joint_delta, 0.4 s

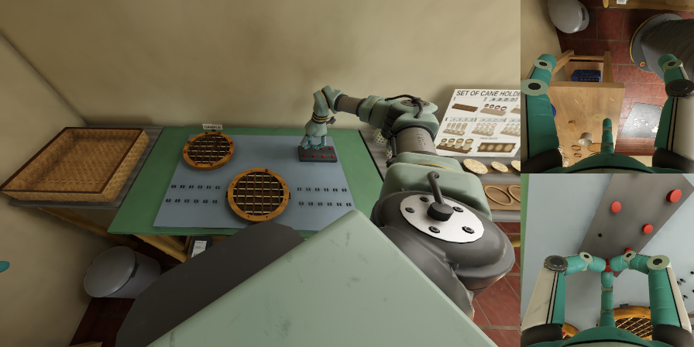R joints 70 65 -85 69 -119 88 10, 485 -546 67, 0 0 -100, -85 53 0, 7, tips 0 -11 132, 11 6 132, -10 6 132. L joints 114 77 -95 120 -123 129 -93, 358 400 317, 0 0 -100, 0 -100 0, 142, tips 0 82 147, 71 -41 147, -71 -41 147. Torso joints 418. Base. Head -30 53. Camera 90 -39 645, 52 -31 -80, -51 -86 0

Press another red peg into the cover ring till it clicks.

R504529470825420515802493t500514490i481489483m519489483 L500499500498500500499500 B500500500
